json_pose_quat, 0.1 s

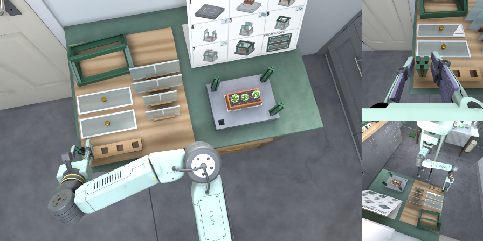R 653 395 106, 70 8 -71, 12 -99 0, 38. Base. Camera 519 84 1035, 22 -2 -98, -8 -100 1
{"arm": {"position": [0.653, 0.395, 0.106], "rotation": [0.024, -0.922, -0.053, -0.382], "gripper": 0.038}, "base": [0.000, 0.000, 0.000]}

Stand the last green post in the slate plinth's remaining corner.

{"arm": {"gripper": 0.009}}
